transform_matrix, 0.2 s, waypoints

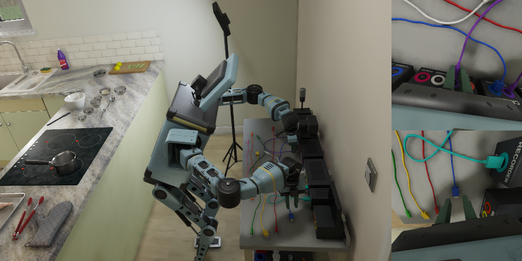R 547 -369 72, 2 -13 -99, 98 20 0, 27. L 599 87 48, 10 0 -100, 0 100 0, 11. Base. Camera 412 -1521 1239, -19 83 -53, 98 14 -13
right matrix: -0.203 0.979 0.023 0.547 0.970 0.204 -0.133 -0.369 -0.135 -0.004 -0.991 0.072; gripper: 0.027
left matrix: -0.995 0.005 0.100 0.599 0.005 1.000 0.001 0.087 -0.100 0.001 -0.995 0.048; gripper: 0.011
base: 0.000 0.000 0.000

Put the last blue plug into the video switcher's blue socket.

right matrix: -0.113 0.993 0.010 0.545 0.984 0.114 -0.135 -0.372 -0.135 -0.005 -0.991 0.047
left matrix: -0.995 0.005 0.099 0.607 0.006 1.000 0.001 0.087 -0.099 0.001 -0.995 0.047; gripper: 0.000
